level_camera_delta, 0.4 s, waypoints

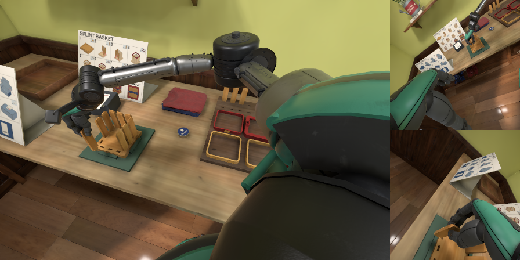R -337 404 351, -3 100 0, -95 -3 31, 3, tips 15 37 124, 24 54 126, 6 55 125, -10 42 56, -22 42 51. L -561 77 -156, -1 100 -1, -9 -1 -100, 96, tips 15 12 123, 21 -106 124, 4 -106 125, -13 -107 122, -28 -104 102. Base. Head -44 45. Camera 564, 3 73 68, 100 -4 0

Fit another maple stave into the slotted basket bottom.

R479516552500495501497t502517494i498491496m499492496r500500501l501499501 L501499500 B500500500
